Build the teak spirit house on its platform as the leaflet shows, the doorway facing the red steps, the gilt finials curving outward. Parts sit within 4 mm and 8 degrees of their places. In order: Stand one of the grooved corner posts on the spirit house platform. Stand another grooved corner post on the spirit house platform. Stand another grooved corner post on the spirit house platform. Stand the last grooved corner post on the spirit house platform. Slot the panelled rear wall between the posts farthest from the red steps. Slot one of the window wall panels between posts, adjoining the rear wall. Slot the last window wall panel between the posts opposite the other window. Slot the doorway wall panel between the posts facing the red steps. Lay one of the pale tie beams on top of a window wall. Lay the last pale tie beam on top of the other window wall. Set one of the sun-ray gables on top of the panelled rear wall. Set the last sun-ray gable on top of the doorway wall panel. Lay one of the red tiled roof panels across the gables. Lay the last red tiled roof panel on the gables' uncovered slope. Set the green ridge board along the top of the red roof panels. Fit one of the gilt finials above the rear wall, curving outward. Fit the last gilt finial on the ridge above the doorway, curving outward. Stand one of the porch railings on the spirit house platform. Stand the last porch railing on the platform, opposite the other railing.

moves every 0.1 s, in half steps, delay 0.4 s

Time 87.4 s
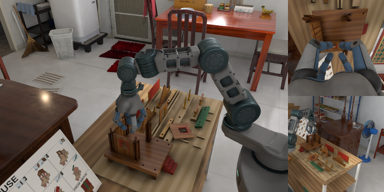C535 R482659430499600500530500405033t500474658i526500658m500526657r474500657e552583430

R579514547501504502500
R577524546501504502500
R572532546504504503500
R569538547504504503500
R566544546504504503500
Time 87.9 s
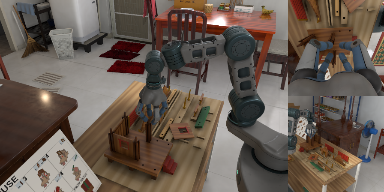C535 R504659442496600501528502404033t500474658i526500658m500526657r474500657e574575437

R566548546504504503500
R563550546504504503500
R562550544502504504500
R562552544501504502500
R561556545500504504500
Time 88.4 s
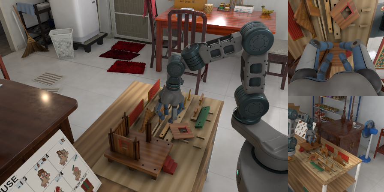C535 R523669455493600504524506403033t500474658i526500658m500526657r474500657e591573442

R559558545498504505500
R558558544496504506500e517506532
R554558539497504508500e515512537
R542550529498502505500
R526538517
